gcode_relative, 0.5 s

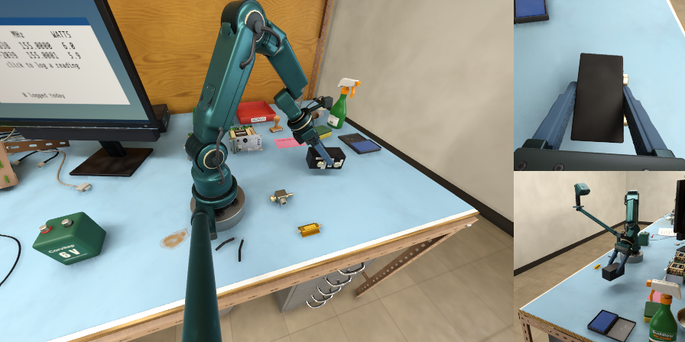R 359 53 86, 63 -20 -75, -29 -96 1, 55. Camera 22 -319 414, 20 72 -66, 96 -27 0

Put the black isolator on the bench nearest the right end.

G91 G1 X104.0 Y-69.0 Z-7.5 A0.3 B0.2 C-3.6 S45.1
